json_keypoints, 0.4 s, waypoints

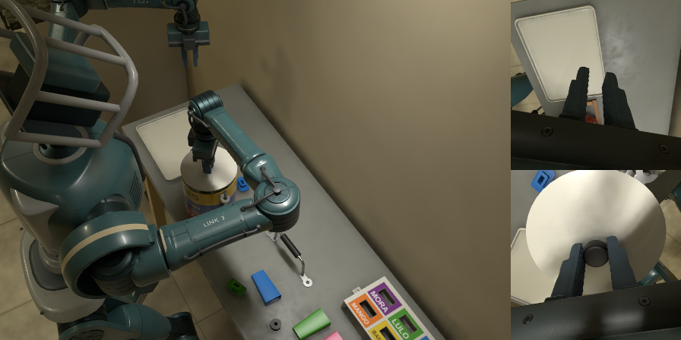R 338 53 197, 0 0 -100, -59 -80 0, 25. L 420 380 247, 0 0 -100, 95 -31 0, 16. Base. Camera 63 -684 1214, 29 53 -80, 90 -44 4
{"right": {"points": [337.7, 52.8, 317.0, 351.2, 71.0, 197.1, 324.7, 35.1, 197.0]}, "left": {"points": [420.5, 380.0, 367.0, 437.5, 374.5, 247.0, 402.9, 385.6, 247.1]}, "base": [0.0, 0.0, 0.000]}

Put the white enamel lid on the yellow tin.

{"right": {"points": [338.1, 52.9, 306.0, 344.3, 61.2, 186.0, 332.4, 45.1, 186.0]}, "left": {"points": [420.4, 380.0, 367.2, 437.3, 374.5, 247.1, 402.7, 385.6, 247.2]}}
